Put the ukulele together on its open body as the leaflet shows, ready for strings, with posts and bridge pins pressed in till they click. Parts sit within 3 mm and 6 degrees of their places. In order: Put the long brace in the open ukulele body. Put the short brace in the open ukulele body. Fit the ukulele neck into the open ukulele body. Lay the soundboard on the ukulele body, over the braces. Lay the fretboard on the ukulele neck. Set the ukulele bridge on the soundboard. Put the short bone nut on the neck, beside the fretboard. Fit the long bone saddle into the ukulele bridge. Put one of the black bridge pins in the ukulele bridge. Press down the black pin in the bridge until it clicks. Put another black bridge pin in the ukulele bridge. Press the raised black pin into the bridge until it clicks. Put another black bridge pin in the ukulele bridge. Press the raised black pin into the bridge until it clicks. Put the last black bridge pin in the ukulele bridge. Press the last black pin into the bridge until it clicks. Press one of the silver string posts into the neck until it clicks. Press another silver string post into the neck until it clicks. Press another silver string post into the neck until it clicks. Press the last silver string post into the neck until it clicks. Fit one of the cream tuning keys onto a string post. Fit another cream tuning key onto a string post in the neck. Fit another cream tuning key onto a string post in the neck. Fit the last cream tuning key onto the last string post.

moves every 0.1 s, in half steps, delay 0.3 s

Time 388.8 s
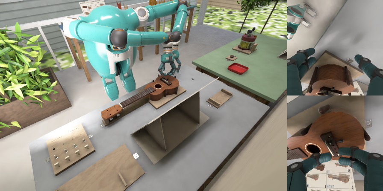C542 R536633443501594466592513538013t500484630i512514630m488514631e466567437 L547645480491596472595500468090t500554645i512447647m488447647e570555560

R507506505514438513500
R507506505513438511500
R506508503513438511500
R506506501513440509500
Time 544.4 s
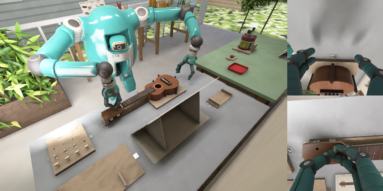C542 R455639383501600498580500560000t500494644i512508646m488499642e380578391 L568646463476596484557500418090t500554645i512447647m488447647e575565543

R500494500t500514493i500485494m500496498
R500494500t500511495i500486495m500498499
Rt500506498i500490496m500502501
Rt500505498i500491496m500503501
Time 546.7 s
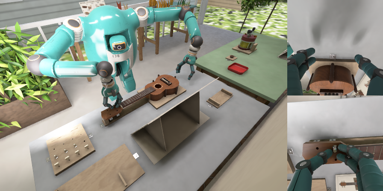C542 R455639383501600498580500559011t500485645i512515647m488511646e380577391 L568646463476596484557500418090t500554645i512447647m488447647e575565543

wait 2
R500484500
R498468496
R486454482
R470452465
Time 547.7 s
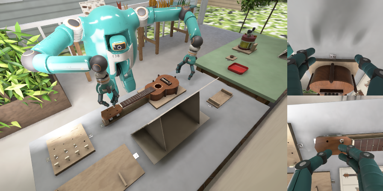C542 R450629378501600498580500560013t500485645i512515646m488515646e377573391 L568646463476596484557500418090t500554645i512447647m488447647e575565543

R421522404
R421528404
R425534408
R430542415500500502500
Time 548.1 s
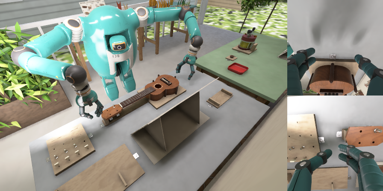C542 R433630357501600499580500560013t500485645i512515646m488515646e367569393 L568646463476596484557500418090t500554645i512447647m488447647e575565543

R444550434
R460552452
R479544472
R490534487
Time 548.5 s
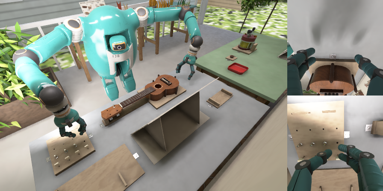C542 R417638338501600500580499560013t500485645i512515646m488515646e366572394 L568646463476596484557500418090t500554645i512447647m488447647e575565543

R498518496
hold
hold
R500500500
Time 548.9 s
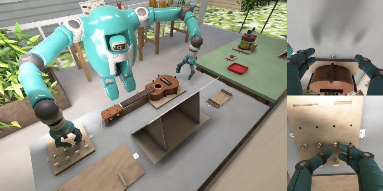C542 R412646332500600500580500560013t500485645i512515646m488515646e370577393 L568646463476596484557500418090t500554645i512447647m488447647e575565543

R500502500
R500512500
R500520500
R500522500
R500518500
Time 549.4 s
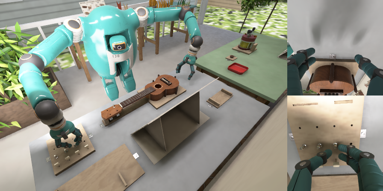C542 R412647332500600499580500560013t500485645i512515646m488515646e370577393 L568646463476596484557500418090t500554645i512447647m488447647e575565543

R500510500
hold
hold
Rt500504500i500496500m500497500
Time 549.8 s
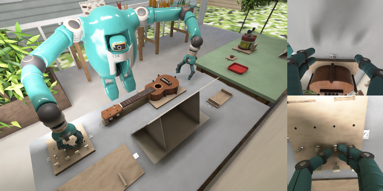C542 R412651332500600499580500560013t500485645i512515646m488515646e371580393 L568646463476596484557500418090t500554645i512447647m488447647e575565543

Rt500505500i500495500m500496500
Rt500505500
Rt500505500i500495500m500496500
Rt500505500i500495500m500496500
Rt500500499i500500499m500496500
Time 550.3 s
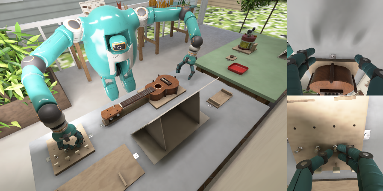C542 R412651332500600499580500560008t500487645i512512647m488513646e371580393 L568646463476596484557500418090t500554645i512447647m488447647e575565543

Rt500499499i500500499m500496500
Rt500501499i500498499m500498500
Rt500507498i500494499m500498499
Rt500512496i500491497m500495497
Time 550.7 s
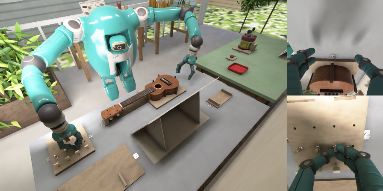C542 R412651332500600499580500560002t500491646i512510647m488508646e371580393 L568646463476596484557500418090t500554645i512447647m488447647e575565543

R500498500t500514494i500488495m500493496
R500492500t500511495
R500484500i500487494
R500480500
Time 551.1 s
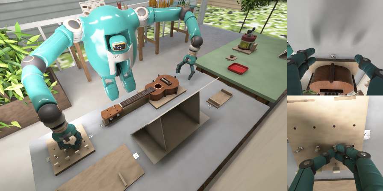C542 R412651332500600499580500560000t500493645i512510647m488505645e371580393 L568646463476596484557500418090t500554645i512447647m488447647e575565543

R500484500
R500492500
hold
hold
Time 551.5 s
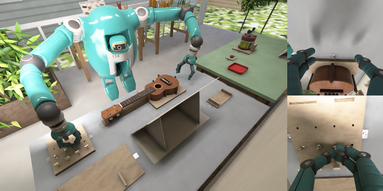C542 R412648332500600499580500560000t500494645i512510647m488503644e370578393 L568646463476596484557500418090t500554645i512447647m488447647e575565543

R505480506
R510460515e486472502
R524444533502500498500
R538440554504500498500
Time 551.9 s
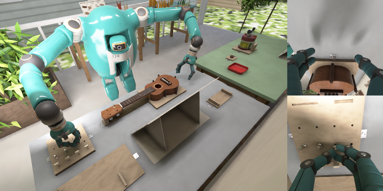C542 R412647332500600499580500560000t500494645i512510647m488503644e370578393 L568646463476596484557500418090t500554645i512447647m488447647e575565543

R552444570506500497500
R562452583508500497500
R569462591508500497500
R571470592508500499500
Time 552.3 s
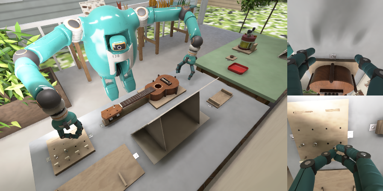C542 R417636340501600500580499560000t500494645i512510647m488503644e366572394 L568646463476596484557500418090t500554645i512447647m488447647e575565543

R569480591508500497500e517494494
R566492587508500497500
R555512572508500497500
R540528554
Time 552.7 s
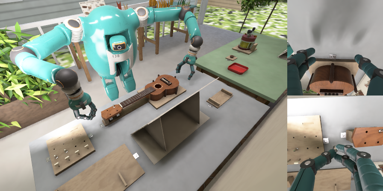C542 R432628359503600505580495560000t500494645i512510647m488503644e366569394 L568646463476596484557500418090t500554645i512447647m488447647e575565543

R524532530504500500500
R510528513t500509496i500486494
R502518504502500498500
hold
